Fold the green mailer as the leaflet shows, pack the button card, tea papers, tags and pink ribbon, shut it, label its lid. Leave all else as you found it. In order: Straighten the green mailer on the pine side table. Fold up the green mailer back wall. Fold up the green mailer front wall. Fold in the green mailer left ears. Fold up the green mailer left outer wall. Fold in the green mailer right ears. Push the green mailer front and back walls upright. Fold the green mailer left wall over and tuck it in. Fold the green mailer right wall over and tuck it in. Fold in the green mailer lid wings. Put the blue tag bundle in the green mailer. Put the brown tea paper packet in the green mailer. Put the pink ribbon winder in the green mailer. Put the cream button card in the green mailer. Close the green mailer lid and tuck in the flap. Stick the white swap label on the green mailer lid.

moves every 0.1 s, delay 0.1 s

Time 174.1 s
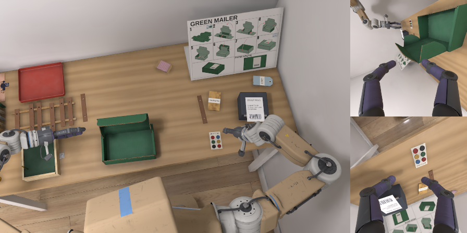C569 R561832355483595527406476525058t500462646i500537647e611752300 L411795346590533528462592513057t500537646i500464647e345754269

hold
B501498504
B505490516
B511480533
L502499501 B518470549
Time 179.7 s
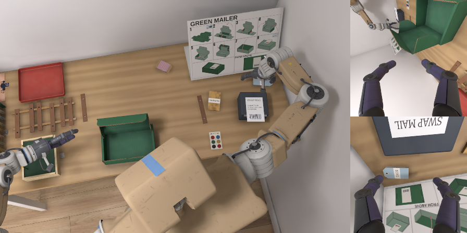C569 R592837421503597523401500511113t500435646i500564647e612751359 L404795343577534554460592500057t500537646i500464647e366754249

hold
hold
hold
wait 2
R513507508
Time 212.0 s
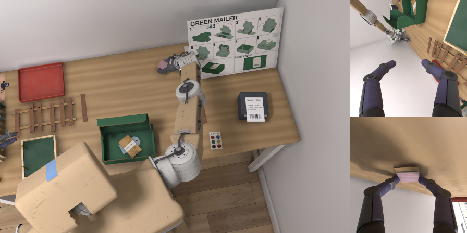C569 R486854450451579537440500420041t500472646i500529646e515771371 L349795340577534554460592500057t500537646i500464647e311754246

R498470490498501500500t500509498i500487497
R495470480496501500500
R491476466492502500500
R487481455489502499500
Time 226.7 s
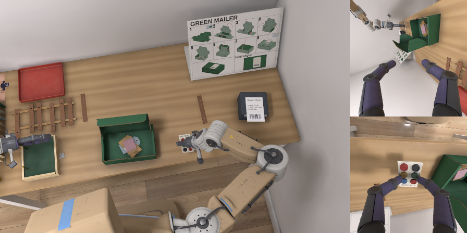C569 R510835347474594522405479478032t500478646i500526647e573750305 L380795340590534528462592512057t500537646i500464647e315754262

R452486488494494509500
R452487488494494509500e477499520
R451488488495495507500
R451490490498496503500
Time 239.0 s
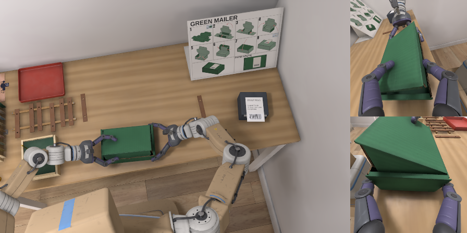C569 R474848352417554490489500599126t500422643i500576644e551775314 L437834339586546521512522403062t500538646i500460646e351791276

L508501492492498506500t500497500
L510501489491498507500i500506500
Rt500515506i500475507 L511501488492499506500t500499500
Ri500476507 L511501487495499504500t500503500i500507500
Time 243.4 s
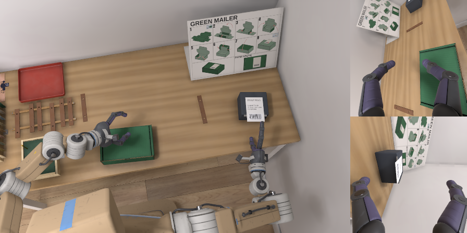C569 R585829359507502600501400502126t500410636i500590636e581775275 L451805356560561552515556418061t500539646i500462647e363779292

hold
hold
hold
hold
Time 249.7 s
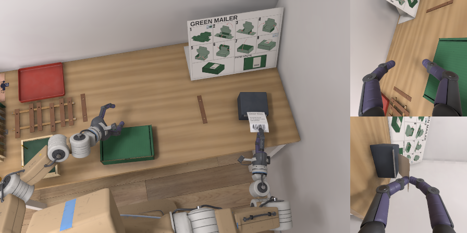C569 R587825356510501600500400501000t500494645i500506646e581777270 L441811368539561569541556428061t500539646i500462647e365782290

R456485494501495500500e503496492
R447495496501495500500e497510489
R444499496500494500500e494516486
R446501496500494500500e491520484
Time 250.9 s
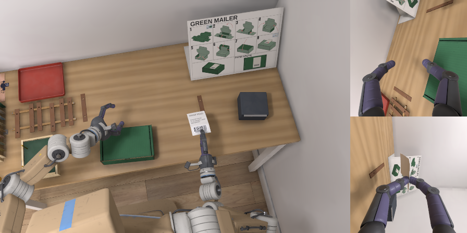C569 R524821353488500599500400500000t500494645i500506646e572791260 L441811368539561569541556428061t500539646i500462647e365782290

R446501496500494500500e474521505
R446501496500494500500e472520507
R446501496500494500500e471520506
R445501496500494500500e469520505
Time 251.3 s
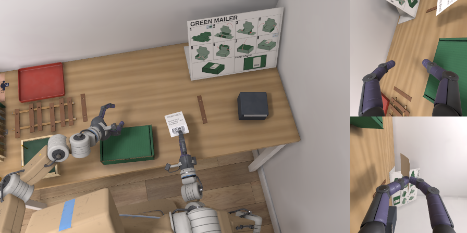C569 R502822352481500598500400500000t500494645i500506646e561800261 L441811368539561569541556428061t500539646i500462647e365782290

R447501496500494500500e468518505
R447500496500494500500e467515506
R446500496500494500500e465514506
R447501496500495500500e464512506
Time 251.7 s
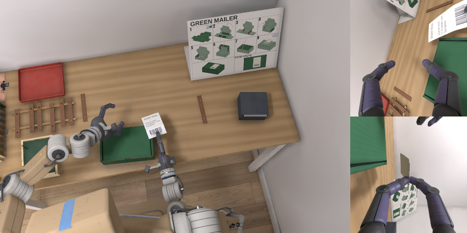C569 R479823351474500596500400500000t500494645i500506646e547808263 L441811368539561569541556428061t500539646i500462647e365782290

R447501496500495500500
R447500497500494500500
R451501496499494500500
R468500497
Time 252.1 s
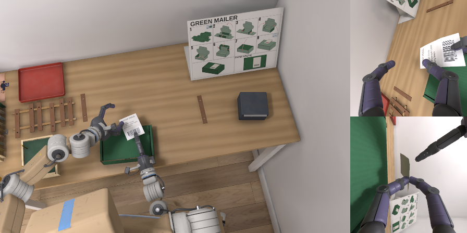C569 R457824351466499594500400499000t500494645i500506646e532812265 L441811368539561569541556428061t500539646i500462647e365782290

R487499498
hold
hold
hold
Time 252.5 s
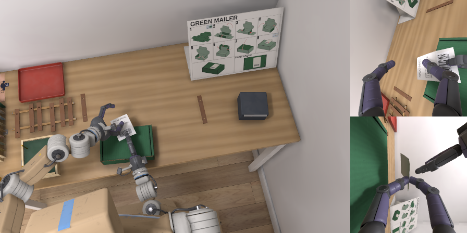C569 R451824350465500594500400500000t500494645i500506646e526813266 L441811368539561569541556428061t500539646i500462647e365782290

hold
R501499499 L500498500
R502499499 L501498500
hold
hold
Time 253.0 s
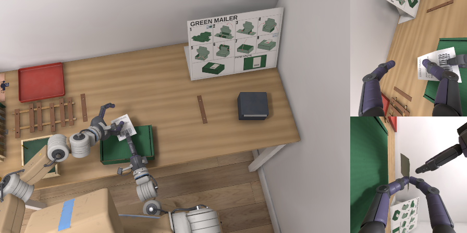C569 R452824350465500594500400500000t500494645i500506646e526813266 L441811368539561569541556428061t500539646i500462647e366782291

hold
B500501499
B499507490
B498517475
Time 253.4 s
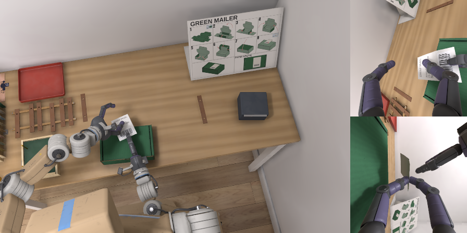C569 R452824350465500594500400500000t500494645i500506646e526813266 L441811368539561569541556428061t500539646i500462647e366782291

B497530457
B497540443
B497545434
R499499500 B497547432
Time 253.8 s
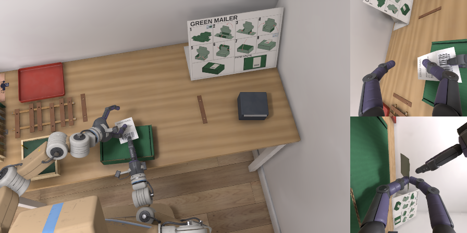C569 R454824345477500597500400500000t500494645i500506646e518813254 L445810365548561563531556423061t500539646i500462647e361782297

B496545435
B496540442
B497530456
B499518475
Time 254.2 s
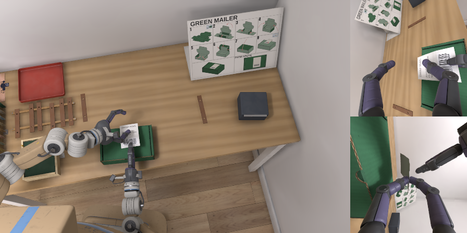C569 R455824339495500600500400500000t500494645i500506646e502813238 L450810360559561554517556419061t500539646i500462647e355782308

hold
hold
hold
hold
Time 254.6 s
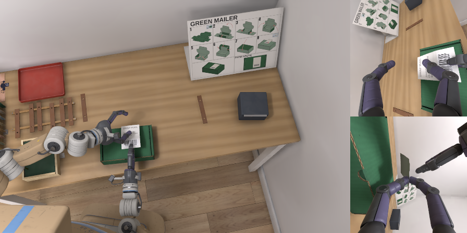C569 R456824339498500600500400500000t500494645i500506646e498813234 L452811359560561552515556418061t500539646i500462647e354782311

hold
hold
hold
hold
R496499499t500511495 L496506506
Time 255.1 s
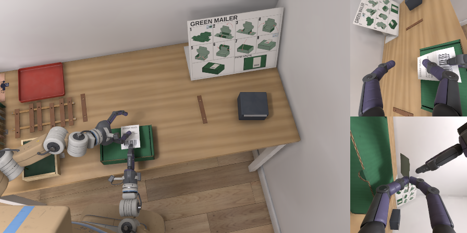C569 R455824339498500600500400500000t500494645i500506646e497813234 L451811359560561552515556418061t500539646i500462647e354782311

R493500498t500509496i500485492 L493515513
R494505498499500500500i500486493 L492527517
R497510498497500499500t500508497i500487494 L495533515
R500513498494500499500i500488494 L498524509
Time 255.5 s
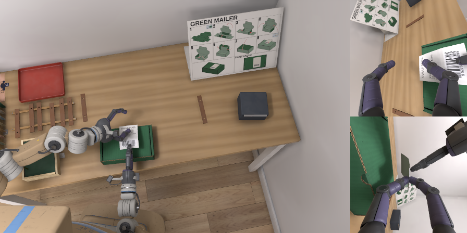C569 R454825338498501600500400501000t500494646i500506646e496813234 L450817364560561552515555418061t500539646i500462647e353783311

R500513498492500499500t500507497
R500509498489500499500
R500505498485500498500i500489495
R500503498483500498500 L499499499
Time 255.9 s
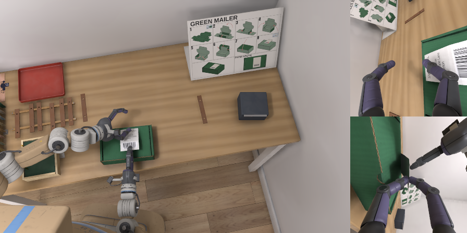C569 R454830338498509600499400509000t500494646i500506646e496813234 L449823366560561552515556418061t500539646i500462647e353784309

R500502498483500498500
R500501498483500498500
R499500498485500498500 L500501499
R499499499490500499500 L500513500
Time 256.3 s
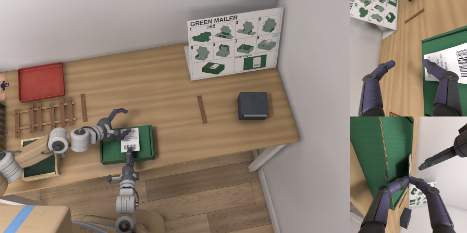C569 R454833337499536593496407536000t500494646i500506646e495813235 L449823366560561552515556418061t500539646i500462647e353784309

L500524500
L500522499
L500512497
L500506496
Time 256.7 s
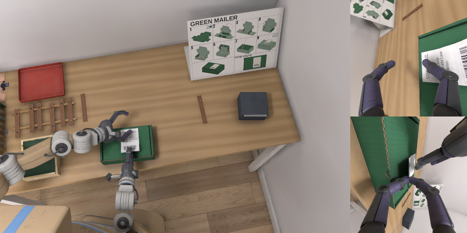C569 R454833337499544590496410544000t500494646i500506646e493813236 L449831367560561552515555418061t500539646i500462647e354787308

L499505496
L499506496t500503501e500500500
L499507496
L499507498t500507501
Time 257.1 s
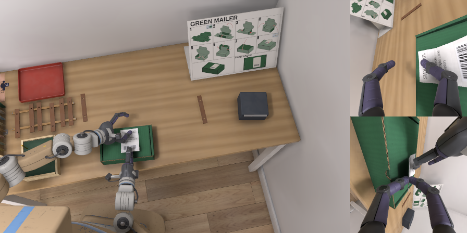C569 R454833337499544590496410544000t500494646i500506646e493813236 L449833365561560552515555418056t500534645i500462647e353787307

Lt500510502
Lt500512502
Lt500514502
Lt500516502
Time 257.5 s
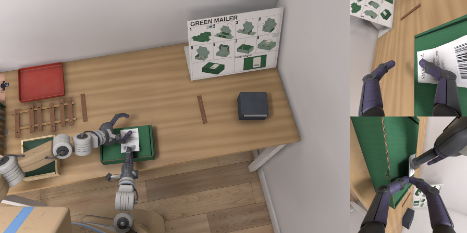C569 R454833337499544590496410544000t500494646i500506646e493813236 L450833365561560552515555418054t500532645i500462647e353787307

R500498499t500504498i500494497 Lt500517502
R500496500t500501500i500499500 Lt500518502
R500495501499500499500t500498500i500502500 L499506499t500519501
R500494502498500499500t500496500i500504500 Lt500520501
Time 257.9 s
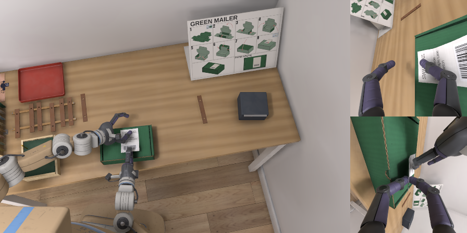C569 R454833337499544590496410544000t500494646i500507646e493813237 L449833365561560552515555418055t500533645i500462647e353787307

R500495502498500500500t500491500i500508500 Lt500521501
R500494502t500486500i500511500 Lt500521501
R500495501499500500500t500487499 Lt500522500
R500496500t500490499 Lt500523500
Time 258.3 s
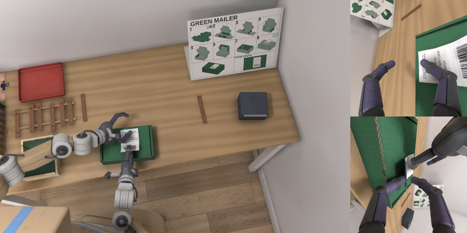C569 R453832338499546589495411546008t500487646i500512646e492813238 L449832365561560552516555418057t500535645i500462647e353787307

Lt500523500
Lt500523500
R501499497t500501500 Lt500523500
R501499493t500502500 Lt500523500
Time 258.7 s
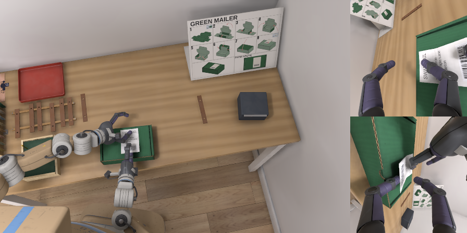C569 R453831339499546589495412546028t500475645i500519646e491813239 L449832366561560552516555418058t500536645i500462647e353787307

R502499489t500504500e503500496 Lt500523500
R502498486t500504500e504500494 Lt500523500
R504499485t500505500 Lt500520500
R506500481t500505499 Lt500518500
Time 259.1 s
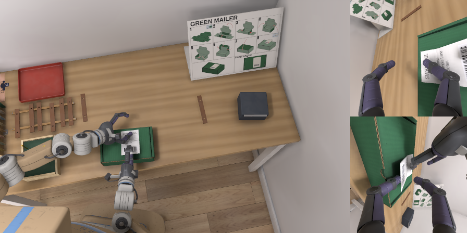C569 R454831336499546589495411546026t500476646i500519646e493813237 L450832365562560551516554418063t500541645i500462647e353787307

R507500479t500505499 L497512500502500503500t500515500
R508500477t500505498 Lt500511501
R508500478t500505497 Lt500507502
R505499484t500505497 L495514504t500504502
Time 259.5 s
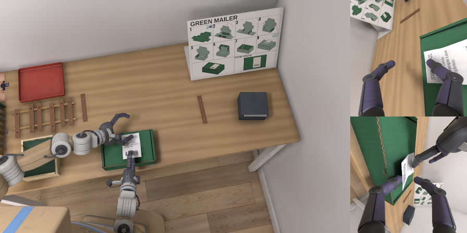C569 R456831330499546589495411546024t500478648i500519646e495813232 L450831364563560549515553416071t500549645i500462647e353787307

Rt500505497 Lt500503502
Rt500499500 Lt500506501
Rt500498501 Lt500507501
hold
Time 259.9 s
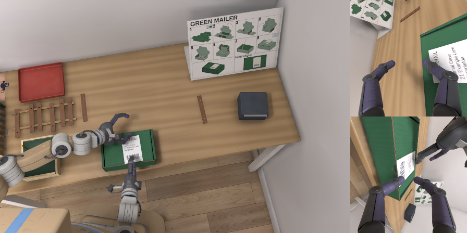C569 R457831326499546589495411546020t500483645i500519646e496813229 L450832364562560550515554417061t500539646i500462647e353787307

Rt500498501
Rt500497501
R502502498
R506509495499499500500t500497501 Lt500512500
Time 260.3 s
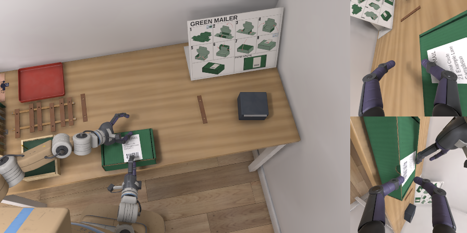C569 R457831326499546589495412546020t500482645i500519646e496813229 L450832364562560551515554417059t500537646i500462647e353787307

R510515492t500496501
R512518490498498499500t500496502
R512518490
R512517490499498500500t500501500
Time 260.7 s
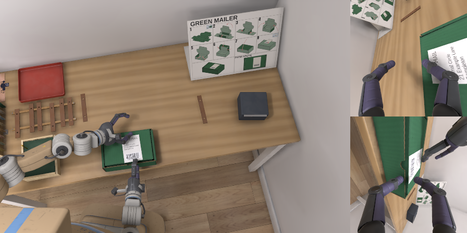C569 R461836323498548588494412548023t500479646i500519646e502812226 L450832365562560551516554418059t500537645i500462647e353787307

R511518491499498500500
R509520497 Lt500514501
R506519502499499500500e511497506
R502511502
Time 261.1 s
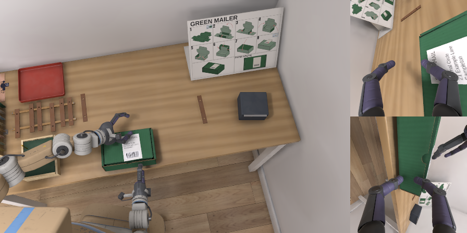C569 R465845320496549587493413549023t500480646i500519646e510810224 L450832365562560551515555418058t500536645i500462647e353787307

Lt500515502
R500499499
Lt500516502
hold
L498508497t500517501
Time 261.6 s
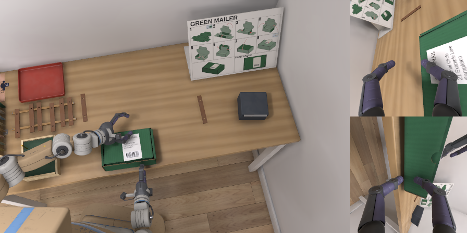C569 R466848321496550587493413549023t500480646i500519646e511810225 L450832365562560551515555418058t500536646i500462647e353787307

L499506491
L500504485
L500504483t500516500
L501503481
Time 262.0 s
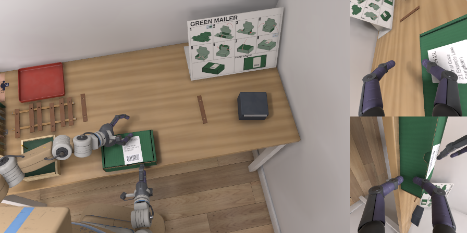C569 R466848321496550587493413549020t500480646i500517646e511810225 L450832362561560552515555418060t500538646i500462647e353788306

Ri500503502 L501503479
Ri500504502 L502503478
L502503479t500514500
Ri500505502 L503503480t500513500
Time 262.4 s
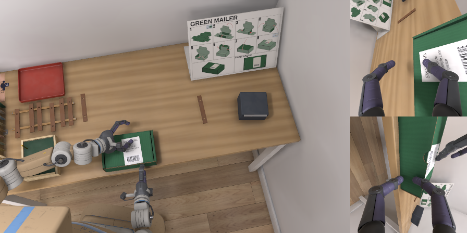C569 R466848321496550587493413549020t500480646i500516646e512810225 L451832356561560552515556418062t500540646i500462647e351791304

L502502480t500512500
Ri500506502 L502502481t500511500
L502502481t500509500
L502503481t500508500
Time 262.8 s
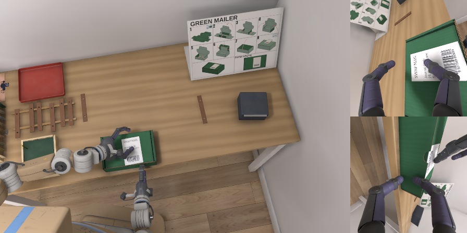C569 R466848321496550587493413549020t500480646i500517646e512810225 L452832349561560552515556418065t500543646i500462647e351793302

Ri500507502 L502502481t500507500
L502502481t500507500
L502502480t500506500
Ri500508502 L502501484t500505500
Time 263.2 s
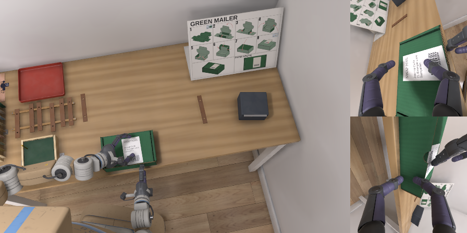C569 R466848320496550587493413549020t500480646i500517646e512810225 L453832342561560552515556418064t500542646i500462647e351795300

L501501490t500505500
Ri500508501 Lt500504500
Ri500508501
Lt500503501
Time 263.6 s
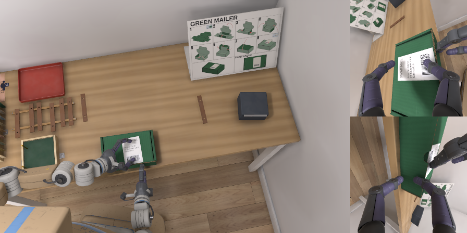C569 R466848320496550587493413549022t500480646i500519647e512810225 L454832337560560552515556418064t500542646i500462647e351796299

R506497499 L498497500
R524495495 L498489503500498500500
R542495494i500504501 L494481506500497500500t500502500
R551495498i500498500 L486474507500497500500t500497500
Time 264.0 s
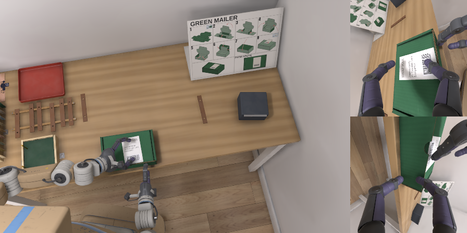C569 R470847320496550587493413549027t500480646i500524647e515808224 L453831338560561552515556418066t500544647i500462647e351796299

R552492505i500495499 L474471507t500496500e484500500
R552487511i500495499 L464468508e480502497
R547481514 L459468508e483504493
R542473516i500498500 L457467508t500499499e489503495
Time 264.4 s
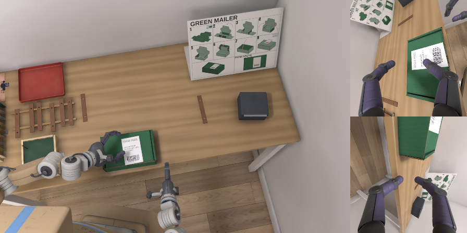C569 R494843322496550587493413549024t500480646i500521647e535796223 L442818342559560554518556419062t500540647i500462647e345796299

R533472514 L462472507
R517483508 L478486503500499501500
L492495501
hold
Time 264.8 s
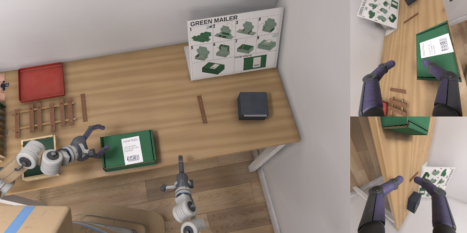C569 R505835327495550587493413549023t500480646i500519647e546783226 L430809344558560554518556419062t500540646i500462647e341796298

hold
hold
hold
R498499499 L498499499
R497499499
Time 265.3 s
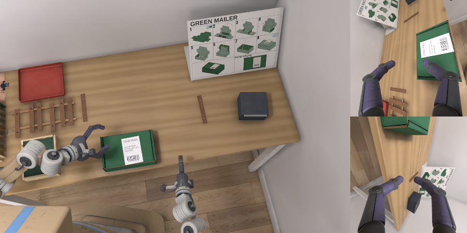C569 R505835327495550587493413549023t500480646i500519647e546783226 L430809344558561555518556419062t500540646i500462647e342796298

hold
hold
hold
hold
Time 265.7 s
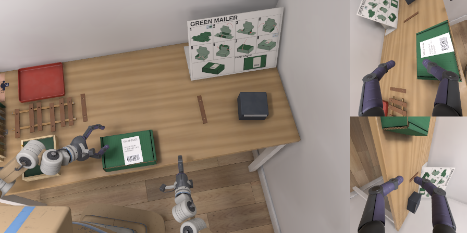C569 R505835327496550587493413549023t500480646i500519647e546784226 L430810344558561554518556419062t500540646i500462647e342796298

hold
hold
hold
hold
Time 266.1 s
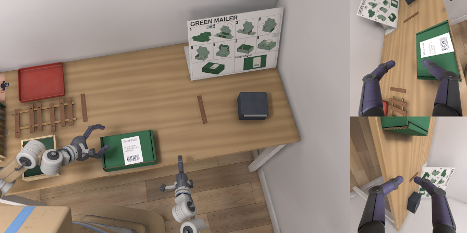C569 R505835327496550587493413549023t500480646i500519647e546784226 L430810344558561554518556419062t500540646i500462647e342796298

hold
hold
hold
hold
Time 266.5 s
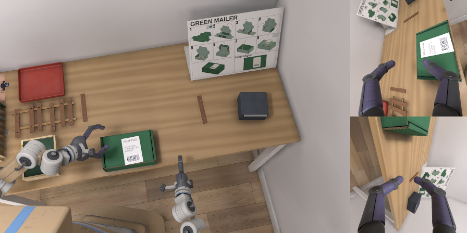C569 R505835327496550587493413549023t500480646i500519647e546784226 L430810344558561554518556419062t500540646i500462647e342796298

done
